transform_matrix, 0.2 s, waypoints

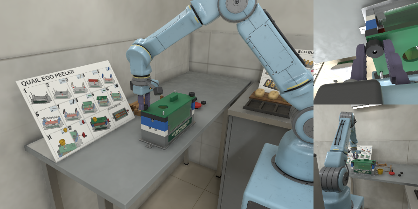R 587 146 150, 1 0 -100, -5 -100 0, 25. Base. Camera 109 755 474, 52 -77 -38, -83 -56 0
matrix: 0.999 -0.049 0.010 0.587 -0.049 -0.999 -0.004 0.146 0.010 0.003 -1.000 0.150; gripper: 0.025
base: 0.000 0.000 0.000

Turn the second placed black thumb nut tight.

matrix: 0.977 -0.214 0.009 0.587 -0.214 -0.977 -0.006 0.146 0.010 0.003 -1.000 0.150; gripper: 0.000
